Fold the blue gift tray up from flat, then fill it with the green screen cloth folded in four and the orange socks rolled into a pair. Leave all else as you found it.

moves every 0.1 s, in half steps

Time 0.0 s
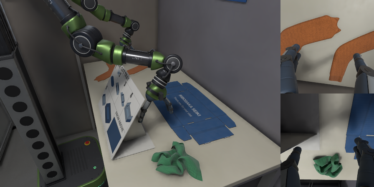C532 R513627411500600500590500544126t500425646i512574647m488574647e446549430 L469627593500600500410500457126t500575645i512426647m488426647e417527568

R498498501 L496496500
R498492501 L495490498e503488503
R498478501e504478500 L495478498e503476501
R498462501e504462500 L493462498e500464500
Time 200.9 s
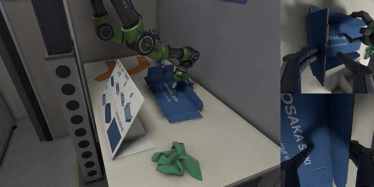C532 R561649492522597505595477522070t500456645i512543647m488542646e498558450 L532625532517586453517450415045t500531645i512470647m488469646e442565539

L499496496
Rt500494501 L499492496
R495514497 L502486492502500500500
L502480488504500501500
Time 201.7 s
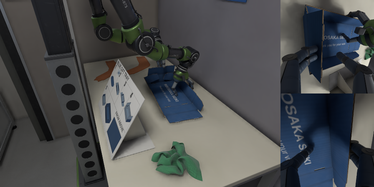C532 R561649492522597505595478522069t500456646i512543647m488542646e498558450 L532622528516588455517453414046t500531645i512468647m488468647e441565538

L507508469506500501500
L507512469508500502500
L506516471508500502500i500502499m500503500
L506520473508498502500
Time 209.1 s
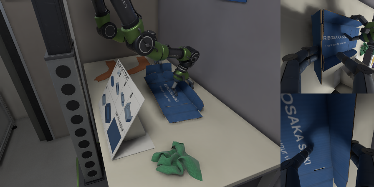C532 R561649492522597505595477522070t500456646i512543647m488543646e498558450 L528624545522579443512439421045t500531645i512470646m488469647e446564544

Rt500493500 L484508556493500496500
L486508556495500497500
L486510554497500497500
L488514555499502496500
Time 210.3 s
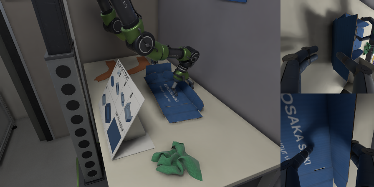C532 R561649492522597505595477522070t500456645i512543647m488543646e498558450 L525634562525577441509437423045t500531645i512470646m488470647e455561556

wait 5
L500500498
hold
hold
Ri500496500m500497501
Rt500496500i500493500m500494500
hold
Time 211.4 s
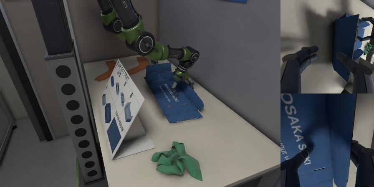C532 R561649492522597505595477522068t500456645i512541647m488541647e498558450 L525635562525577441509438422045t500531645i512470646m488470647e455560556

Ri500493500m500493500
Rt500496501i500493500m500494500
R497512497i500493500m500495501
Rt500497501i500494500m500496501
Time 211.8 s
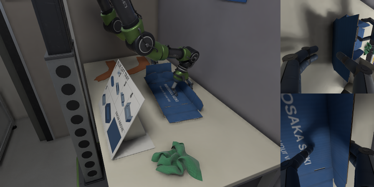C532 R561649492522597505595477522061t500456645i512534647m488535646e498558450 L525635562525577441509438422045t500531645i512470646m488470647e455560556

Ri500494500m500496501
Ri500494500m500494500
hold
hold
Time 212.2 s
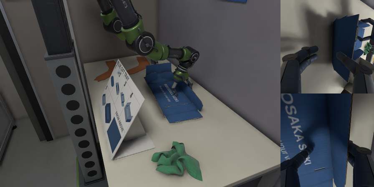C532 R561649492522597505595477522057t500456645i512530647m488530647e498558450 L525635562525577441509438422045t500531645i512470646m488470647e455560556

hold
hold
hold
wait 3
Ri500492499m500492499
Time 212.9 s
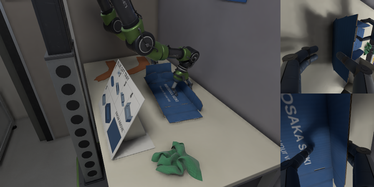C532 R561649492522597505595477522056t500456645i512529647m488530647e498558450 L525635562525577441509438422045t500531645i512470646m488470647e455560556

Ri500487499m500487498
Ri500486498m500484497
Ri500485497m500484496
Rm500487496
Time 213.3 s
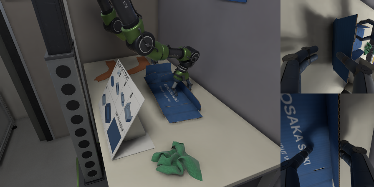C532 R562649492522597505595477522049t500455645i512521647m488521646e498558450 L525635562525577441509438422045t500531645i512470646m488470647e455560556

Ri500493497m500492497
hold
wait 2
L499500494
L502500490
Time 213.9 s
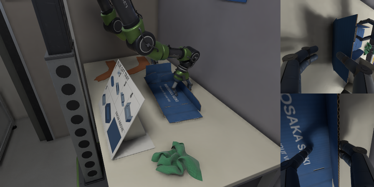C532 R562649492522597505595478522049t500454645i512520646m488520646e499558450 L525635562525577441509438422045t500531645i512470646m488470647e455561556

L504498480
L506498473
L505494466
L506490462500500502500
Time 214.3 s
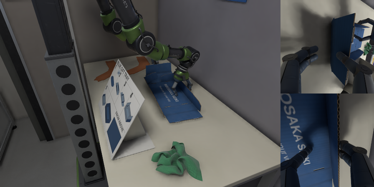C532 R562649492522597505595478522049t500454645i512520646m488520646e499558450 L526635558524577441509438422045t500531645i512470646m488470647e454561554

L506486462
L508486461
L506488460498500502500
L508492461496500501500
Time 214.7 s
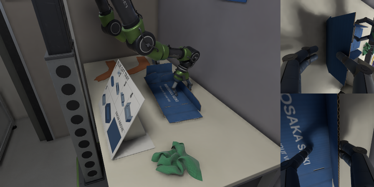C532 R562649492522597505595478522049t500454645i512520646m488520646e499558450 L527633553524577441510438423045t500531645i512470646m488470647e452562550

L508492461493500503500
L508494461
L508496461496500501500
L506500460498500502500t500501501
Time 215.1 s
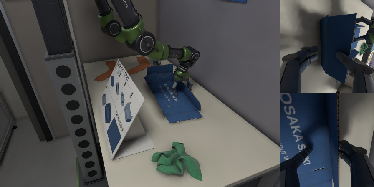C532 R562649492522597505595478522049t500454645i512520646m488520646e499558450 L529632547523576439511436424044t500531645i512470646m488470647e451563548

L507502459498500502500
L509504459497500503500
L508506461t500501500
L508510461499500504500
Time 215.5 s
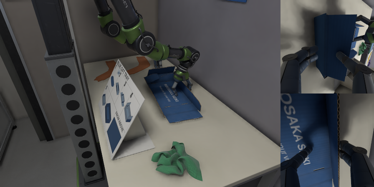C532 R562649492522597505595478522049t500454645i512520646m488520646e499558450 L530632541521575438511435425045t500531646i512470646m488470647e451563547

L506516464501500504500
L505518466503500507500t500502500
L504520472510500508500
L503518476518498510500t500503500
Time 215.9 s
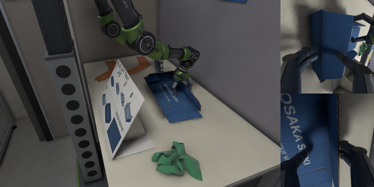C532 R562649492522597505595478522049t500454645i512520646m488520646e499558450 L531635536519577438513436424044t500531645i512470646m488470647e452563546

L502518482524498511500
L501516486529498510500
L500516490525498507500t500502501
L500512492519500506500
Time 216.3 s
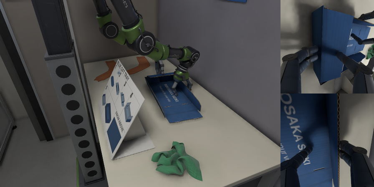C532 R562649492522597505595478522049t500454645i512520646m488520646e499558450 L531637534515584448517446418046t500532645i512470646m488470647e449564543

L499510494
L499506496506500501500
hold
hold
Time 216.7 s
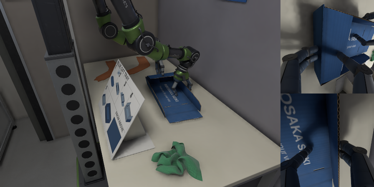C532 R562649492522597505595478522049t500454645i512520646m488520646e499558450 L531638534514587453518451415046t500533646i512470646m488470647e448564542

hold
L498506498
L499510496t500500501
L499516496
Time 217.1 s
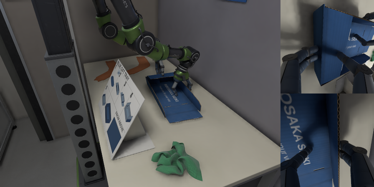C532 R562649492522597505595478522049t500454645i512520646m488520646e499558450 L531639534514587453518451415046t500533646i512470646m488470647e448564542

L499518496
L498520498
L498520500500500500500t500499500
L498520500496500499500
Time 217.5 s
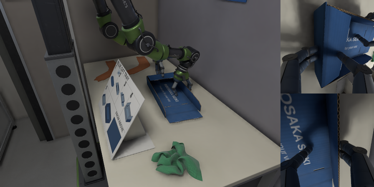C532 R562649492522597505595477522049t500454645i512520646m488520646e499558450 L531641534514587452518450415047t500533646i512470646m488470647e449564542

L498520500494500499500
L498522500492500498500
L498522502490500498500t500497499
L498520502490500498500
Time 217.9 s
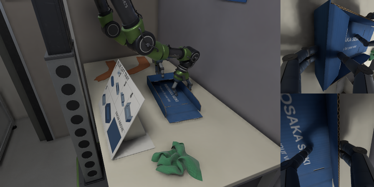C532 R562649492522597505595477522049t500454645i512520646m488520646e499558450 L531643534516583447517445418048t500534645i512470646m488470647e452563544

L498518502
L498514500t500495500
R500500500500500500500 L500498498t500493500
Lt500492500
